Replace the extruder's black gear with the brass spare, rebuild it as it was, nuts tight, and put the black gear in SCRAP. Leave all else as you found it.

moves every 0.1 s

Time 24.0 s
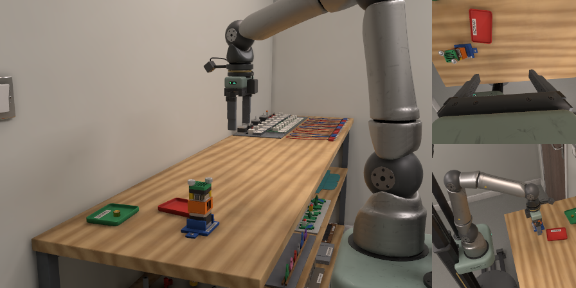C511 R516543548500600500535500594110e583463491

R500500500500500500460
R497502495500510500460
R493506487500525500460
R490509480500538500460
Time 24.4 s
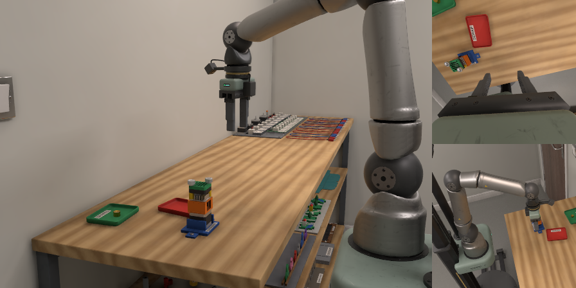C511 R513545544500600500558500582044e583463491

R489510477500546500469
R488511475500549500500
R487511474500550500500
R487512475500550500500
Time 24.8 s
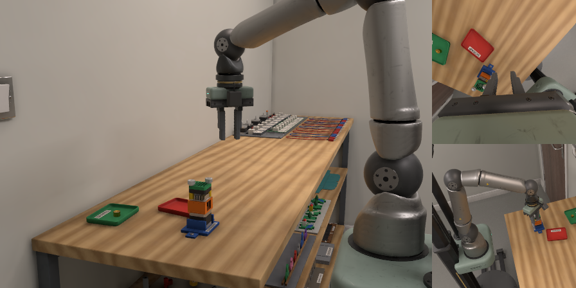C511 R508550533500600500598500520028e583463490

R487512475500550500500
R487512475500550501500
R488512475500550501500
R488512475500551500500
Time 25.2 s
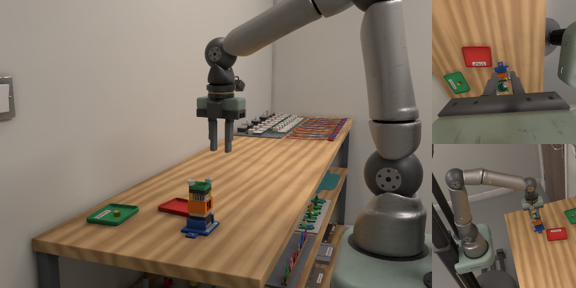C511 R503556521500600500585500447028e581463489

R487512475500551500500
R487513476500550501500
R488513476500550501500
R491512481500542500500
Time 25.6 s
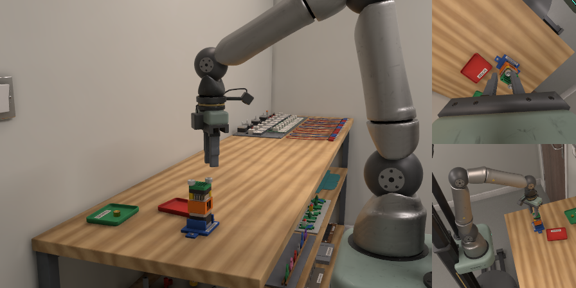C511 R497561511500600500525500403028e577464489

R494510487500529500500
R497506494499516500500
R499502498499506500500
hold
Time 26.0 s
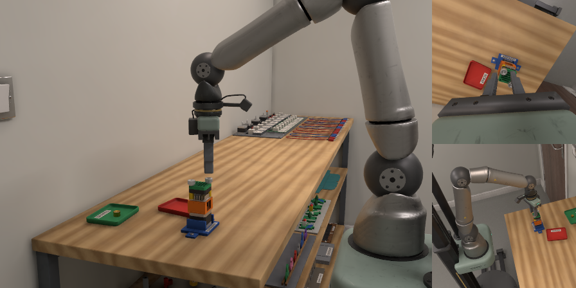C511 R496563508500600500505500400028e574465489

hold
R500503500
R500507500
R500511501
R500512501
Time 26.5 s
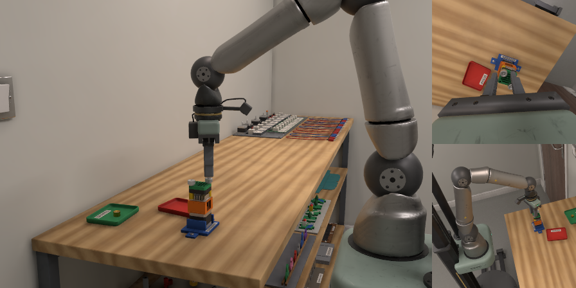C511 R496566508500600500505500400028e573465489

R500511500
R500509499
R500507500
R500506500
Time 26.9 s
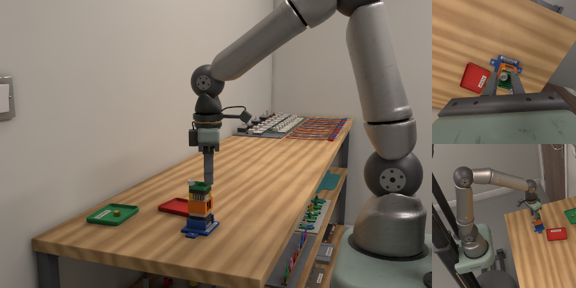C511 R496570508500600500505500400028e571465490

hold
R500502500500501500472
hold
R500502500501500500500
